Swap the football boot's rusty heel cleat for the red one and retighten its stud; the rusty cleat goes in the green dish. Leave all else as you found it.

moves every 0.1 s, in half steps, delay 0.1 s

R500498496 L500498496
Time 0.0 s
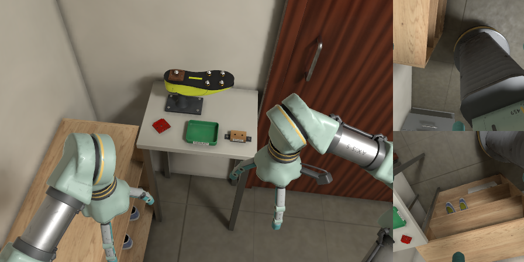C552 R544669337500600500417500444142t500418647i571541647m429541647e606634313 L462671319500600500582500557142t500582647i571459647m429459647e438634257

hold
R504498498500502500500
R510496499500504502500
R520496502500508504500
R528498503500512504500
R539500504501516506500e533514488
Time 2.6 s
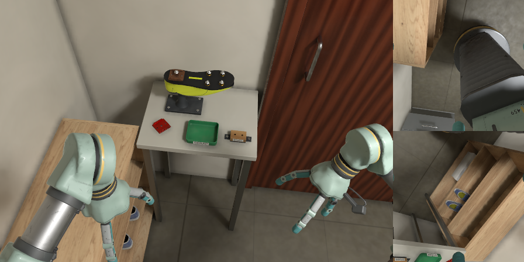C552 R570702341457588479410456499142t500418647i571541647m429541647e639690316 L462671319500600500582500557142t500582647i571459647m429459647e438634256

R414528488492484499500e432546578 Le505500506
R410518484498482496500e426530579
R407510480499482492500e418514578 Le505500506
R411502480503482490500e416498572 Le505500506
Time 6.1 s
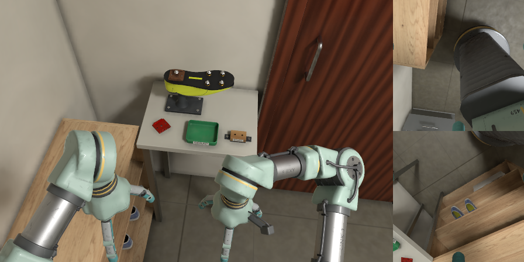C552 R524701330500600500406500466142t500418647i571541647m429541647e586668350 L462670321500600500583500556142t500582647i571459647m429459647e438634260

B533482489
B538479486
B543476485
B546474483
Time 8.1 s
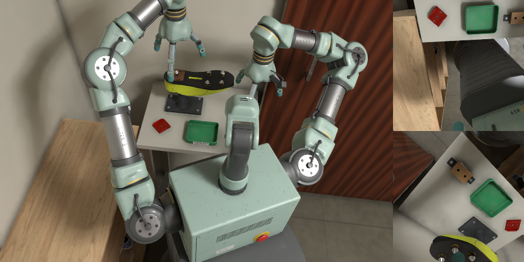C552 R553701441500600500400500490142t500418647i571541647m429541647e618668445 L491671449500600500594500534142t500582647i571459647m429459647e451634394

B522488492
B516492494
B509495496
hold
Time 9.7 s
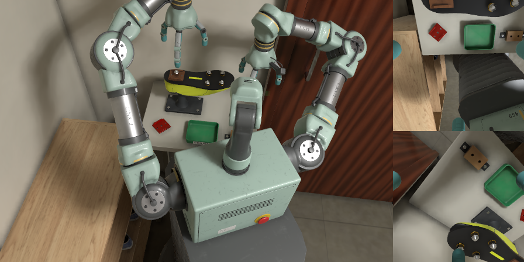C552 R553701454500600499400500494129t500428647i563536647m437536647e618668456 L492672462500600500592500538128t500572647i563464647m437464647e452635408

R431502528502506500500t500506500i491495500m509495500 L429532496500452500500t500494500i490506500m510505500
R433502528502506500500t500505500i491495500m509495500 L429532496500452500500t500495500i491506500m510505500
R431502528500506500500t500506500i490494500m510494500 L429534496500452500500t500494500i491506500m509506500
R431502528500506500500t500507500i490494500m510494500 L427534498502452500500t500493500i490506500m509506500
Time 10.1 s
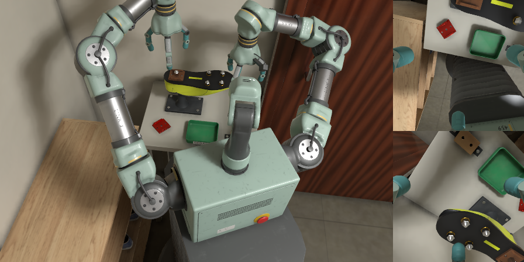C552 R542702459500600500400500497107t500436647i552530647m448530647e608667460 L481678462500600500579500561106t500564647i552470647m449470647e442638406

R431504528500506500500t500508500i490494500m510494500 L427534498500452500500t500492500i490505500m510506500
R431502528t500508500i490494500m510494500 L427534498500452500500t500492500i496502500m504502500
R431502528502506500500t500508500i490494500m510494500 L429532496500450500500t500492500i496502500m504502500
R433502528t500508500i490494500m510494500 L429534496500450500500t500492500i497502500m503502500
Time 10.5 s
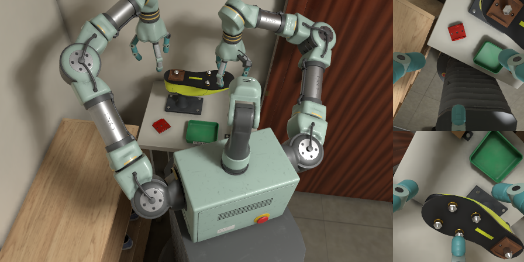C552 R531703465500600499400500501083t500445647i541523647m459523647e597666463 L469684462500600500559500581084t500555647i542476647m459476647e432642404

R433502528502506500500t500509500i489494500m511494500 L429534496500450500500t500492500
R433502530500506502500t500512500i489494500m511494500 L429534498500452500500t500495499i490506498m510506498
R433502530500506502500t500512500i489494500m511494500 L430532500500452502500t500498500i499501500m501501500
R433502530t500512500i489494500m511494500 L431532498500452500500t500499500
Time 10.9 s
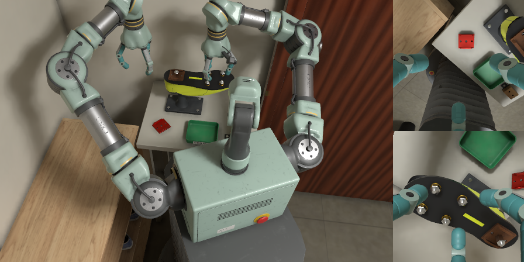C552 R519703470501600500400501504057t500456647i528516647m472516647e586665465 L457690462500600500534500594071t500545647i537479647m463479647e424647402

R433502528502504500500t500512500i495497500m505497500 L431534498500452500500t500499500
R433502528502506500500t500513500i495497500m505497500 L431534498500452500500
R433502528502506500500t500512500 L429534498500452502500
R433502530502506502500t500506498i490494496m510494496 L429534498500452502500
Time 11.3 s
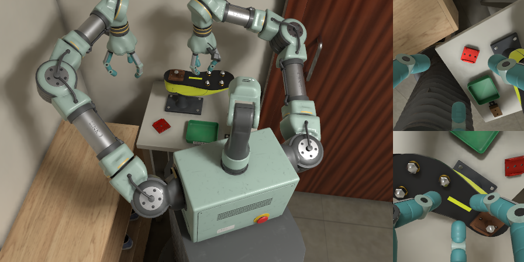C552 R508704475500600500400500506033t500472647i519511647m481511647e575665465 L446696462501600500507500600071t500544647i538479647m462479647e417651399

R433502530500506502500t500503500i499499500m501499500 L432532500500452502500
R435504530t500502500 L434532499500452500500
R437504529500506500500i504502501m496502501 L437530499500454500500
R441502527 L447526498500462500500
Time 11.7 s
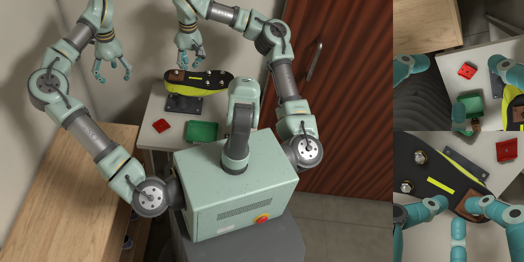C552 R496705480500600500400500510021t500479646i515509646m485509646e562664463 L434702462500600500480500598071t500544646i538478647m462479647e412656397

R450500522502504500500 L462518498502472500500
R467498514 L478508499500484502500
hold
L502498498500498502500
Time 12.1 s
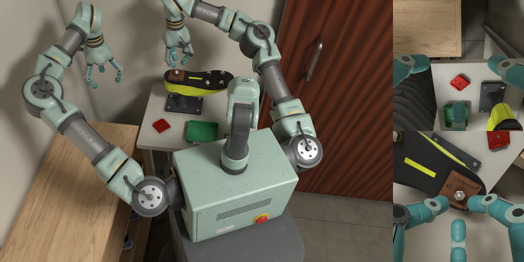C552 R487706484501600500401501512024t500480646i517510646m483510646e551664460 L426706462501600500462500593071t500544646i538478647m462479647e408659395

hold
hold
hold
hold
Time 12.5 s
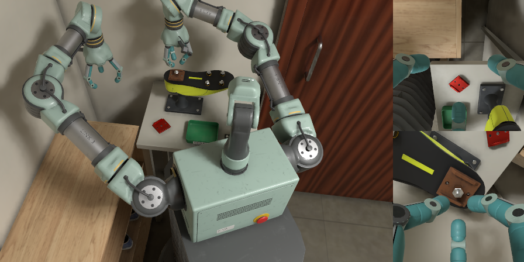C552 R487705485500600500401500512024t500480646i517510646m483510646e550664460 L426706462500600500461500592071t500544646i538478647m462479647e408659395

hold
R506500497 L506494497
hold
hold
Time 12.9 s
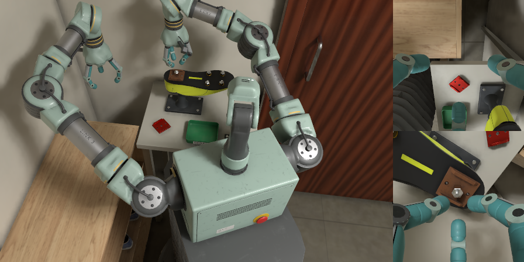C552 R487706485500600500401500512024t500480646i517510646m483510646e550664460 L426706462500600500461500592071t500544646i538478647m462479647e408659395

hold
hold
R504506500
R504516500
R504524502
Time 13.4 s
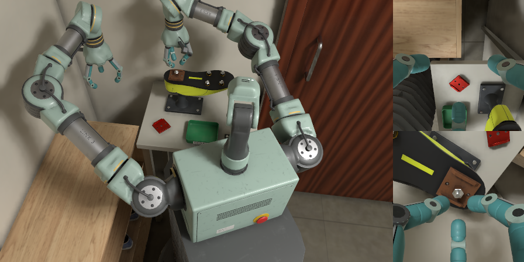C552 R487706485500600500401500512024t500480646i517510646m483510646e551664460 L426706462500600500461500592071t500544646i538478647m462479647e408659395

R504528502 L504496498
R502528502
R502528500
R502528500
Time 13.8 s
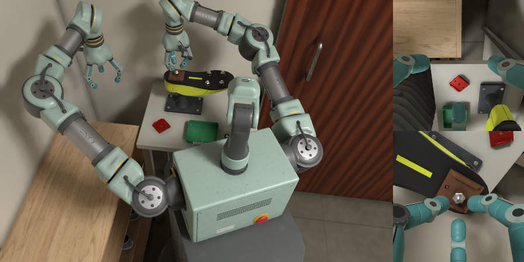C552 R487711485500600500401500512024t500480646i517510646m483510646e552667462 L426705462500600500461500592071t500544646i538478647m462479647e408659395

R504526500
R504526500
R504524498
R502520498500500502500
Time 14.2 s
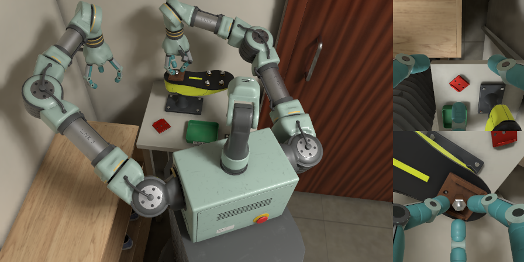C552 R487716486500600500401500512024t500480646i517510646m483510646e552671463 L426705462500600500461500592071t500544646i538478647m462479647e408659395

R502516498t500504500i497498500m503498500
R504512498t500505500i496498500m504498500
R504508498t500505500
Rt500505500i496498500m504498500
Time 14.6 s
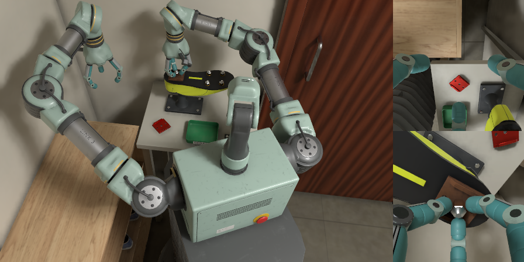C552 R487719486500600500401500512017t500484646i515509646m485508646e553673464 L426705462500600500461500592071t500544646i538478647m462479647e408659395

Rt500505500i496498500m504498500
R502500498t500499500i496498500m504498500
Rt500505498i494497497m506497497
Rt500515492i483490489m518490489
Rt500524485i473484478m527484478
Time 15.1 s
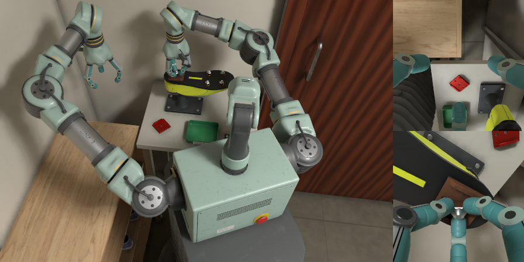C552 R487719486500600500401500512012t500486647i512507647m487507647e553674464 L426705462500600500461500592071t500544646i538478647m462479647e408659395

Rt500526483i471483475m530483475
Ri471483477
R504496498500492500500m529483476
R504496498500476500500
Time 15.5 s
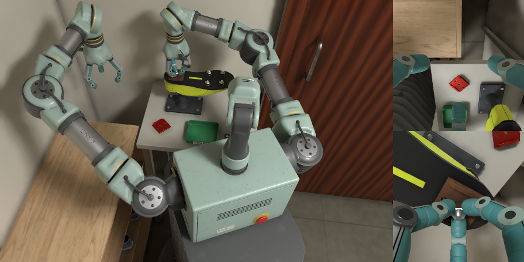C552 R487720486500600500401500512009t500488646i511506645m489507646e553674464 L426705462500600500461500592071t500544646i538478647m462479647e408659395

R502496498500454500500i472483477
R502496498500432500500
R502496498500408500500
R502496498500386500500
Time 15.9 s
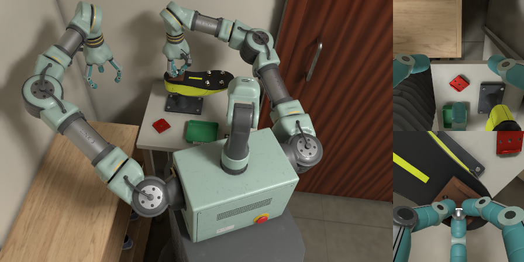C552 R487720486500600500400500492009t500488646i511506645m489506646e553673464 L426705462500600500461500592071t500544646i538478647m462479647e408659395

R502496498500372500500
R502496498500364500500
R504496498500362500500
R504496498500360500500
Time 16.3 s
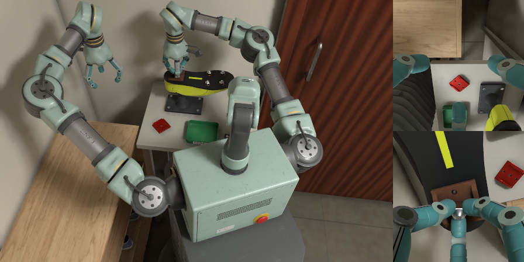C552 R487720486500600500427500431009t500488646i511506645m489507646e553670463 L426705462500600500461500592071t500544646i538478647m462479647e408659395

R504496498500360500500e496494496
R504496498500360500500
R504496498500360502500
R504496498500360500500
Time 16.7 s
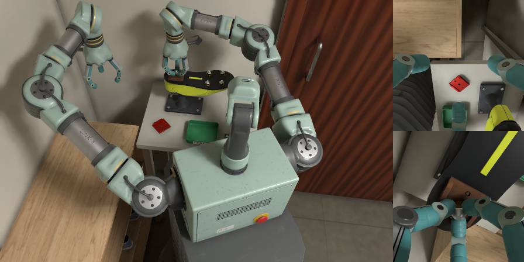C552 R487720486500600500498500400009t500488646i511506645m489507646e553668462 L426705462500600500461500592071t500544646i538478647m462479647e408659395

R504496498500360500500
R504496498500360500500
R504496498500362500500
R504496498500362500500
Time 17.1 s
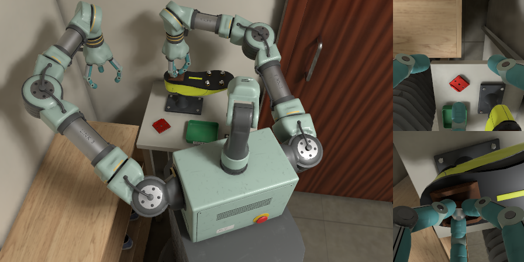C552 R487720486500600500570500428009t500488646i511506645m489506646e553666462 L426705462500600500461500592071t500544646i538478647m462479647e408659395

R504496498500362500500
R504496498500360500500
R504496498500360502500
R504496498500360502500
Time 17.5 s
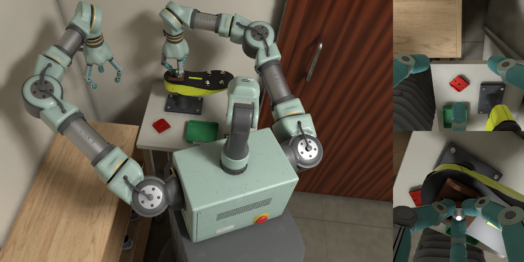C552 R487720486500600500600500498009t500488646i511506645m489506646e553664461 L426705462500600500461500592071t500544646i538478647m462479647e408659395

R506496497500360502500
R506496497500360500500
R504496498502360500500
R504496498500360500500
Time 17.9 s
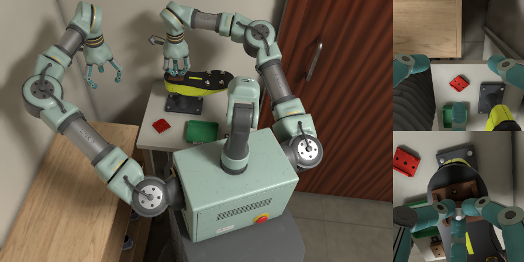C552 R487720486500600500571500570009t500488646i511506645m489506646e553663460 L426705462500600500461500592071t500544646i538478647m462479647e408659395

R504496500500360500500
R504496500500362500500
R504496500500384500500
R504496500500426500500
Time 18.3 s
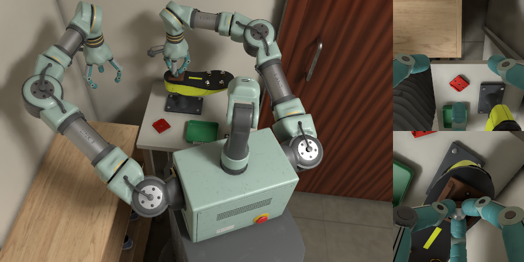C552 R487720485500600500501500600009t500488646i511506645m489506646e553662460 L426705462500600500461500592071t500544646i538478647m462479647e408659395

hold
hold
hold
hold
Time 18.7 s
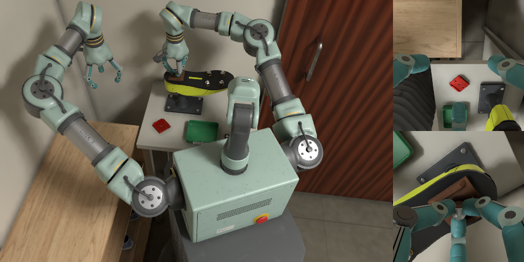C552 R487720485500600499468501595009t500488646i511506645m489506646e553662460 L426705462500600500461500592071t500544646i538478647m462479647e408659395

R504492500t500519489i478486484m522486484
R504490500t500507497i492495496m508495496
R504486500t500499500i501500500m499500500
R504486498502508502500t500498500i501501500m498501500
R504486498502546502500t500498499i502502499m498502499e496506502
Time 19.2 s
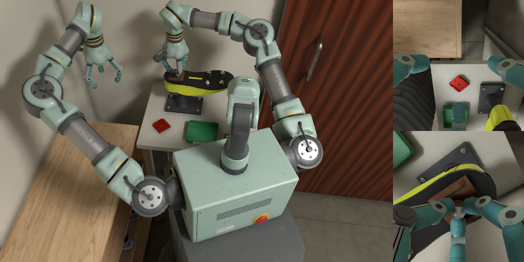C552 R487719486500600499469501595013t500485647i513507646m488507646e553661459 L426706462500600500461500592071t500544646i538478647m462479647e408659395

R504492498500588500500t500497499i503502499m497502499
R504498498498622500500t500495499i505503500m495503500
R502500498498636500500t500495500
R502498498500642500500i503502501m497502501
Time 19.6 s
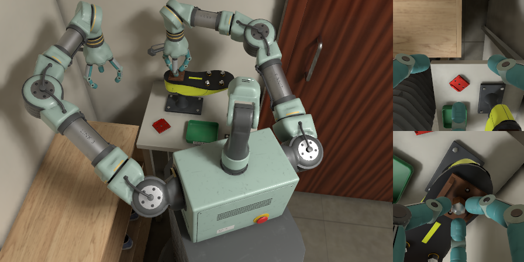C552 R487718486500600500516500599021t500481646i516509646m484509646e553662460 L426705462500600500461500592071t500544646i538478647m462479647e408659395

R504498498500642500500t500498501
R504496498500642500500
R504498498500642500500
R504498498500642500500
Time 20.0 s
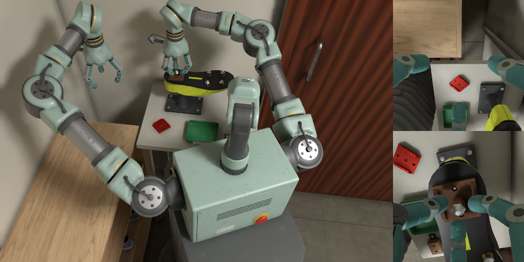C552 R487718486500600500582500558026t500478647i518510646m482510646e553663460 L426705462500600500461500592071t500544646i538478647m462479647e408659395

R504498498500644500500
R504498498500642500500e497518506
R502498498500642500500
R502498498500642500500
